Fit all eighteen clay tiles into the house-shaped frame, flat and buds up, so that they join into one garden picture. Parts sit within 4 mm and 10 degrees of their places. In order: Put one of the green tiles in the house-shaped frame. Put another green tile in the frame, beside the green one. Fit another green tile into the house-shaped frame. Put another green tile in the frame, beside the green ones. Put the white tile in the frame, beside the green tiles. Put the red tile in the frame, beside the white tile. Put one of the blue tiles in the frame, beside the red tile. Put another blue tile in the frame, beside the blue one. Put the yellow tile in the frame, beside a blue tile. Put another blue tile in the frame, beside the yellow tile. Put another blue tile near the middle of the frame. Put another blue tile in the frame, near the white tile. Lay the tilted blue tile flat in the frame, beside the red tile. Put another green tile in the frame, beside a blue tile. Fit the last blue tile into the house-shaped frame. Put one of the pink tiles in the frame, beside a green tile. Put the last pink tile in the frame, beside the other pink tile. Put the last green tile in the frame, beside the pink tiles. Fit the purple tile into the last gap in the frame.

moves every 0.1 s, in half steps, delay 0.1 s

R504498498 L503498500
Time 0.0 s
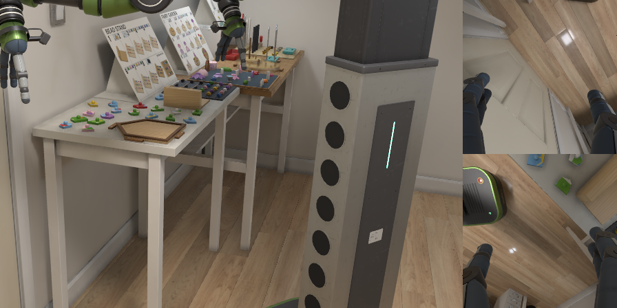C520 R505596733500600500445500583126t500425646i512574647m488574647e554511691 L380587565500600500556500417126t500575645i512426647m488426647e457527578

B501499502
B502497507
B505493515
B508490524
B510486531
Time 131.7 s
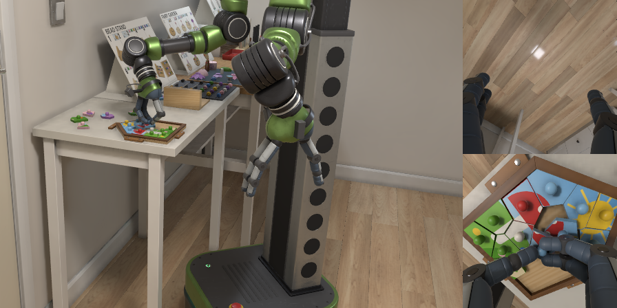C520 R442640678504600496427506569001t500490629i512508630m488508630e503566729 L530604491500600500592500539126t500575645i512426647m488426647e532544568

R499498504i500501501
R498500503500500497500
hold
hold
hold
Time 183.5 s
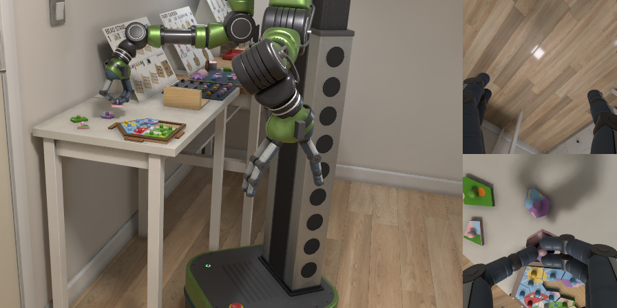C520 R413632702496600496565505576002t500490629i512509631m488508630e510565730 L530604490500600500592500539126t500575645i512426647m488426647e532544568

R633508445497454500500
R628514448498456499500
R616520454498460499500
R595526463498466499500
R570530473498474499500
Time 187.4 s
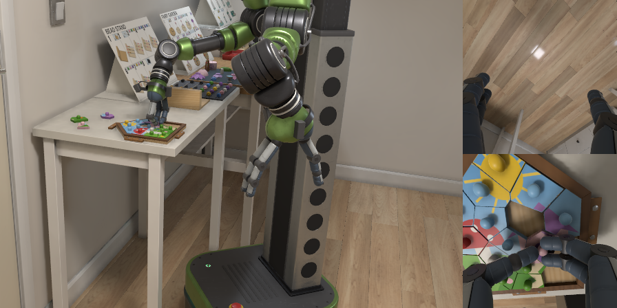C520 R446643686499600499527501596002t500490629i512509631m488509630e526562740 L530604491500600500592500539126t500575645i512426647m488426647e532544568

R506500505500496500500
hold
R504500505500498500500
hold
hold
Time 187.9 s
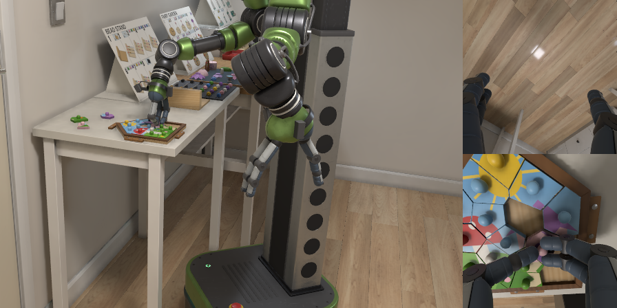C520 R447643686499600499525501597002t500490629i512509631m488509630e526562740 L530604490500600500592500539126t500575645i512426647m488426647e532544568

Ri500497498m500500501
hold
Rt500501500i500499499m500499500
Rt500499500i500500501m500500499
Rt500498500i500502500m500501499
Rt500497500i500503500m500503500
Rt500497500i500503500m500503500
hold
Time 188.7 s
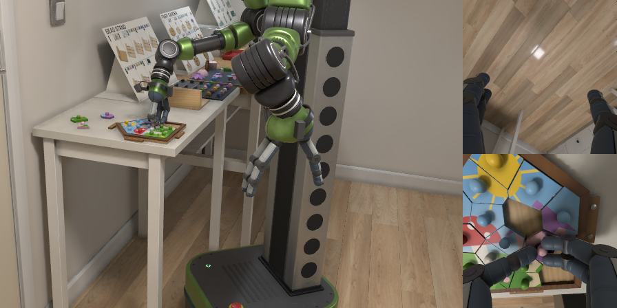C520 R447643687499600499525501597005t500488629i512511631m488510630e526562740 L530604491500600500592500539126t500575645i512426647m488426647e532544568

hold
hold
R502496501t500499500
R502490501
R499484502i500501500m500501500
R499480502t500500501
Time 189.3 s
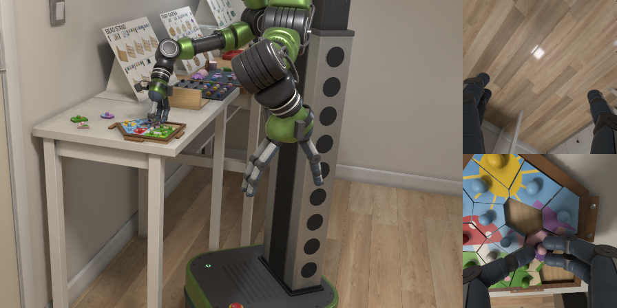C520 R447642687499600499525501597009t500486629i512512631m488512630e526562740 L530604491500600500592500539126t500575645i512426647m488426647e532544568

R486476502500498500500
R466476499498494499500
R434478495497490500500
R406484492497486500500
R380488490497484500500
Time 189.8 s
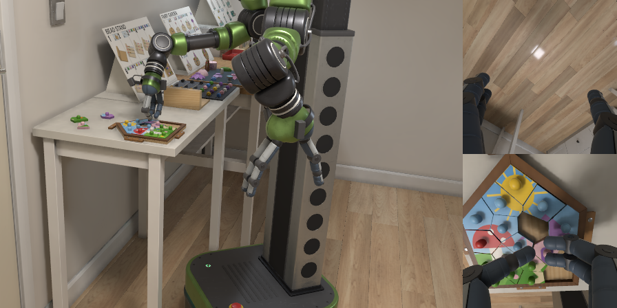C520 R440637686499600498521502598010t500486630i512513631m488513631e523563738 L531604491500600500592500539126t500575645i512426647m488426647e532544568

R364492489498480499500
R357494488498480499500
R354498489497478500500
R360502491497480500500
R370506491497480500500
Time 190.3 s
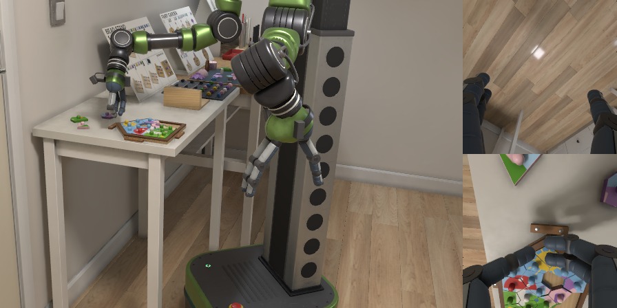C520 R411637683500600497507503600010t500486630i512513631m488513631e497566727 L530604490500600500592500539126t500575645i512426647m488426647e532544568

R386508492497484500500
R408512494499486502500
R432514497499490502500
R457514498
R478512499
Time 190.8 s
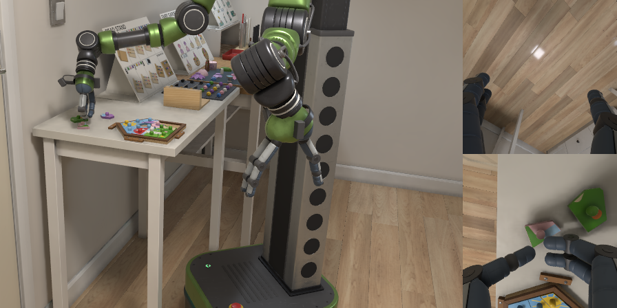C520 R389639681500600496496504600010t500486630i512513631m488513631e470560721 L530604490500600500592500539126t500575645i512426647m488426647e532544568

hold
hold
hold
R500506503500498500500
R500514503
R499518502
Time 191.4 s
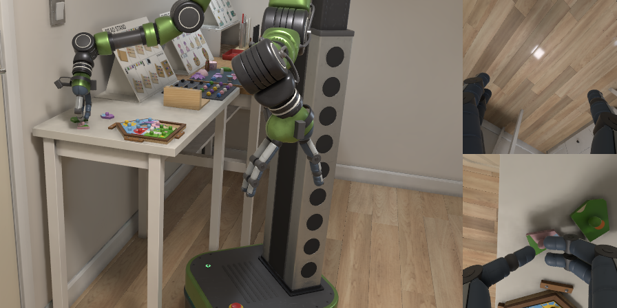C520 R387641681500600495495505600010t500486630i512513631m488513631e466558720 L530604491500600500592500539126t500575645i512426647m488426647e532544568

R502518501
R502514501
R502510501
hold
R502502501
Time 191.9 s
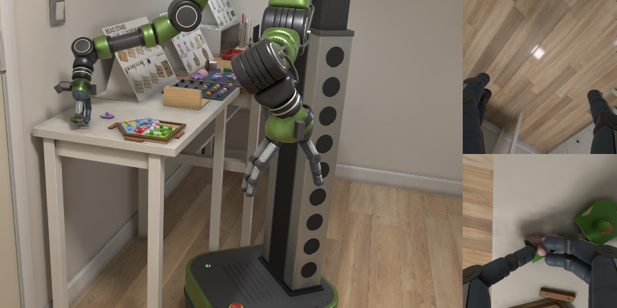C520 R387645681500600496495504600010t500486630i512513631m488513631e464557720 L530604490500600500592500539126t500575645i512426647m488426647e532544568

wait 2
Rt500505500i500495500m500495500
hold
Rt500505500i500495500m500495500
Rt500499500i500495500m500501500
Rt500501499i500499499m500499499
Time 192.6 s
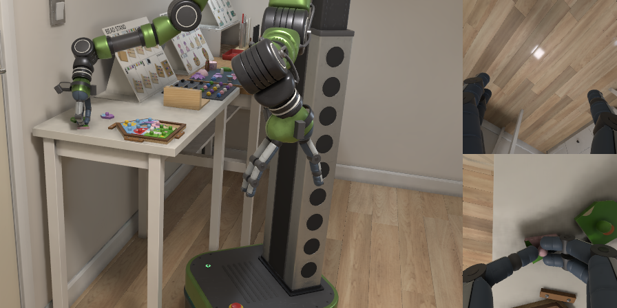C520 R387645681500600495495505600002t500490630i512509631m488510631e464557720 L530604491500600500592500539126t500575645i512426647m488426647e532544568

Rt500502499m500498499
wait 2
R500498503
R500494503
R500488503
R500482503
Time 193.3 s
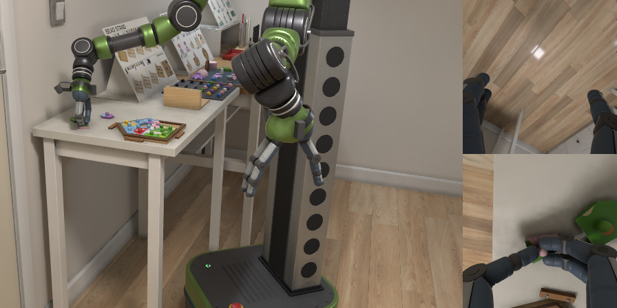C520 R387645681500600495495505600002t500490629i512508630m488510631e464557720 L530604490500600500592500539126t500575645i512426647m488426647e532544568

R500482503
hold
R502494501
hold
hold
hold
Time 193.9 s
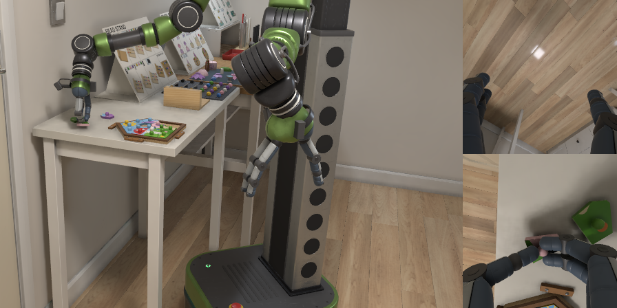C520 R387642681500600495495505600002t500490629i512508630m488510631e465558720 L530604491500600500592500539126t500575645i512426647m488426647e532544568

hold
hold
R503498502
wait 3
R500488503
R503476502
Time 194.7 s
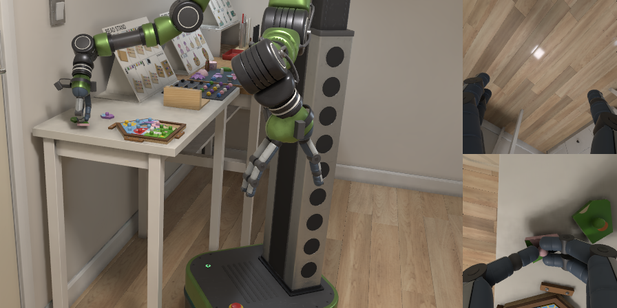C520 R387642681500600495495505600002t500490629i512508630m488510631e466558720 L530604490500600500592500539126t500575645i512426647m488426647e532544568

R519462504499494502500
R541458508499486502500
R575460516498476499500
R603468522498466499500
R625476526498460499500
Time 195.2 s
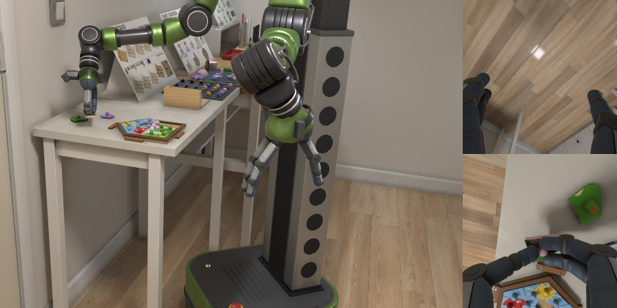C520 R395634682500600495486505599002t500490629i512508630m488510631e473561722 L530604490500600500592500539126t500575645i512426647m488426647e532544568

R637484527498456499500
R641490528500454497500
R641496528500454497500
R641502528500454497500
R639508528498454499500
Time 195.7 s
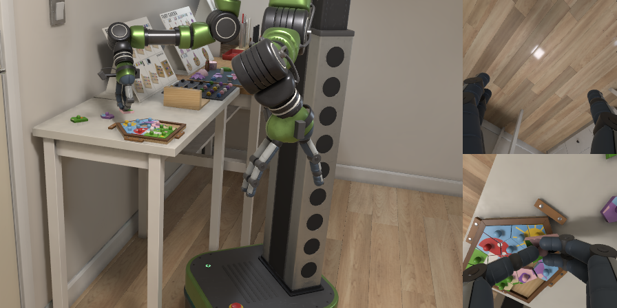C520 R424632687502600495455506589002t500490629i512508630m488510631e496565727 L530604491500600500592500539126t500575645i512426647m488426647e532544568

R633514526500456497500
R619520524500460497500
R597526520500468497500
R572530517500476500500
R544530511500486500500
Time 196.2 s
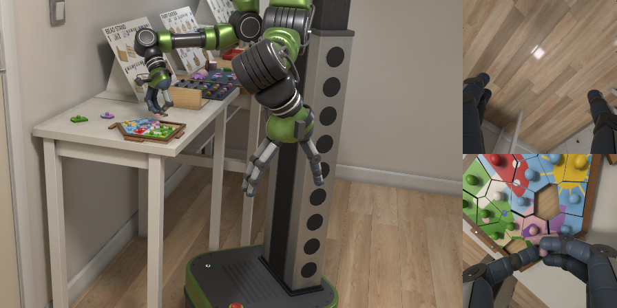C520 R450635692504600495431506572002t500490629i512508630m488510631e515565733 L530604491500600500592500539126t500575645i512426647m488426647e532544568

R522528507
R508518503
hold
hold
hold
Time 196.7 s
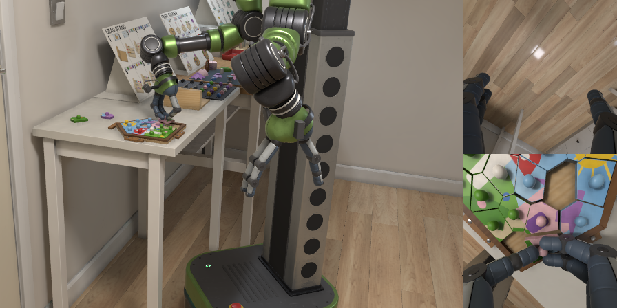C520 R454640693504600496428506569002t500490629i512508630m488510631e518564734 L530604490500600500592500539126t500575645i512426647m488426647e532544568

hold
R500502503498498499500
R499506502
R499508502
R499510502
R498508503
R498506503
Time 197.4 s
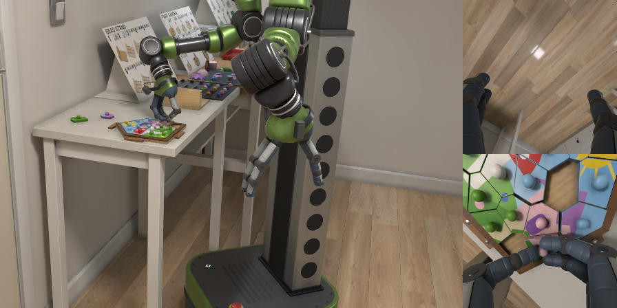C520 R454641693505600495427507568002t500490629i512508630m488510631e517564734 L530604491500600500592500539126t500575645i512426647m488426647e532544568

R496504505
R496504505
R499504504
R500504503
R500504503
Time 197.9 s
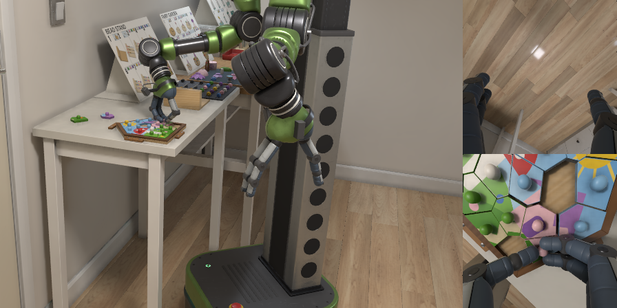C520 R453642693505600495427507568002t500490629i512508630m488510631e516565733 L530604491500600500592500539126t500575645i512426647m488426647e532544568

hold
hold
hold
R503500502500504500500
R503500502500506500500
R503500502500506500500
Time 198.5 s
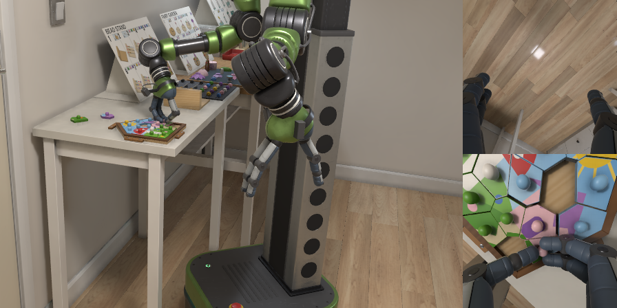C520 R453643693505600495428507569002t500490629i512508630m488510631e516565733 L530604490500600500592500539126t500575645i512426647m488426647e532544568

hold
R500500503
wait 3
Ri500499499
Rt500500499i500500499m500499499
Rt500497500i500503500m500502500
Rt500496500i500505500m500503500
Rm500503500
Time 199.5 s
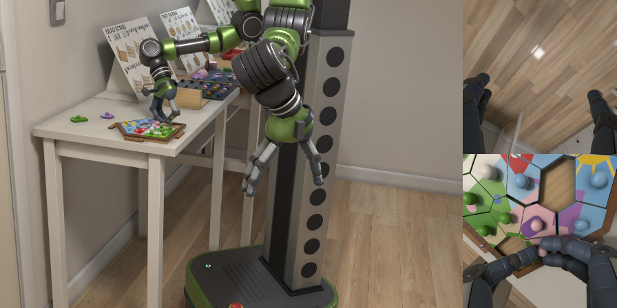C520 R453643693505600495429507571004t500489629i512510630m488510630e517564733 L530604491500600500592500539126t500575645i512426647m488426647e532544568

Rm500503500
hold
R500494503
R500486503
R500480503
R499478502498496503500m500499500
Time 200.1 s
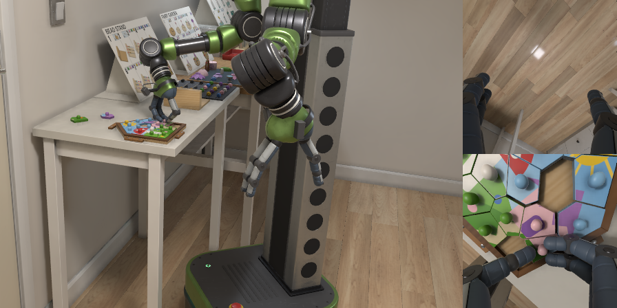C520 R453642693505600495429507571010t500486629i512513630m488514630e517564733 L530604491500600500592500539126t500575645i512426647m488426647e532544568

R489480504493486510500
R476482505488474519500
R457484508490456527500
R442486507491440536500
R427488508497428538500
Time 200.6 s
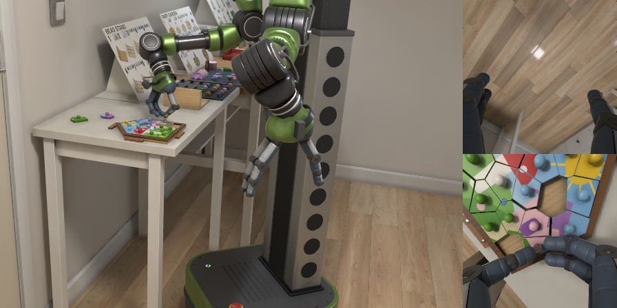C520 R449638693497599490420503560010t500486629i512513630m488513630e518564733 L530604491500600500592500539126t500575645i512426647m488426647e532544568

R421492509503422540500
R418494509513418537500
R417494508518418536500
R415496507525418531500
R415498507527420527500
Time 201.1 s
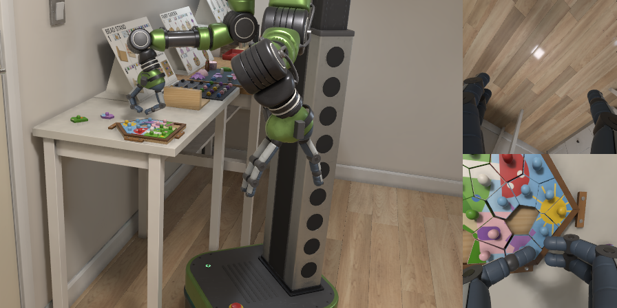C520 R432636695476596485403477508010t500486629i512513630m488513630e509565731 L530604491500600500592500539126t500575645i512426647m488426647e532544568

R412498507530420523500
R412498507534420518500
R412498507538418513500
R412500507537418507500
R411502506536418502500
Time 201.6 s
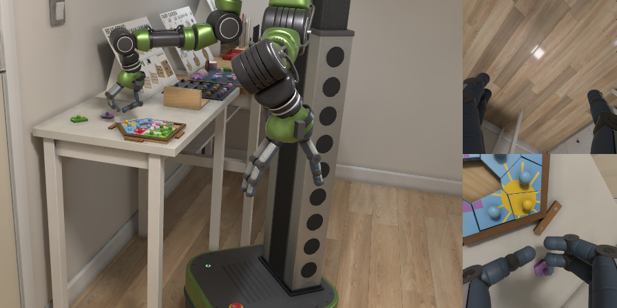C520 R413636696469594490422468446010t500486629i512513630m488513630e495565726 L530604490500600500592500539126t500575645i512426647m488426647e532544568

R412502507535418496500
R411504506534418491500
R412504507534418485500
R418506506528422479500
R425508507525428474500
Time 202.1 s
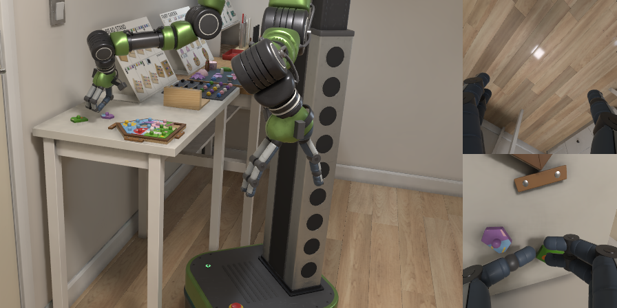C520 R394637697477597497469489406010t500486629i512513630m488513630e478562718 L530604490500600500592500539126t500575645i512426647m488426647e532544568

R438510506517440473500
R451512506514454475500
R468512503507468480500
R480510503505482486500
R492506504503490492500
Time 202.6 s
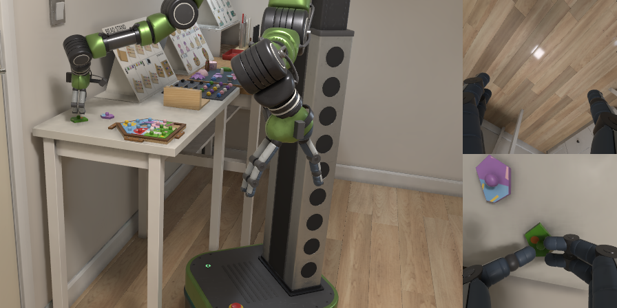C520 R381640698496600504510504401010t500486629i512513630m488513630e460554711 L530604490500600500592500539126t500575645i512426647m488426647e532544568

hold
hold
hold
R500506503
R500512503
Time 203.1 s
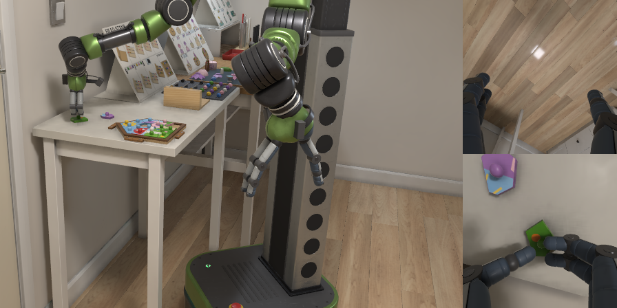C520 R380641699499600505515505401010t500486629i512513630m488513630e456551709 L530604491500600500592500539126t500575645i512426647m488426647e532544568

R502518504
R502518504
R502516504
R500510503
hold
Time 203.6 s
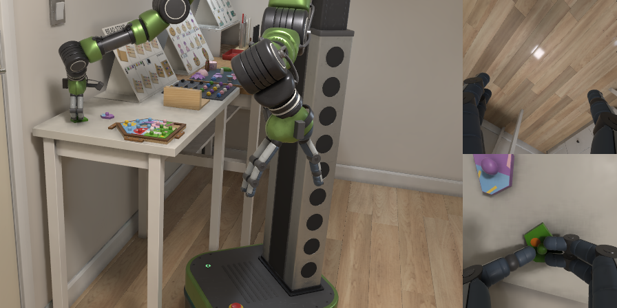C520 R380644699499600505515505401010t500486629i512513630m488513630e454550709 L530604490500600500592500539126t500575645i512426647m488426647e532544568

hold
hold
R502500501
R502502501
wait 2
Rt500499501
Rm500501501
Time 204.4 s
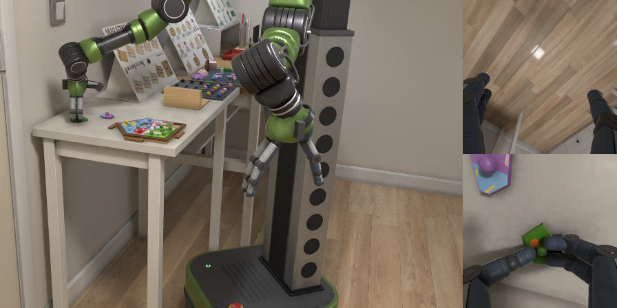C520 R380645699499600505515505401009t500486629i512513630m488513630e453549708 L530604491500600500592500539126t500575645i512426647m488426647e532544568

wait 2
Rt500504500i500496500m500495500
R502502504
Rt500505500i500496500m500495500
Rt500499500i500500501m500495500
Rt500500499i500499500m500500499
Rt500501499i500498499m500500499
hold
Ri500499500
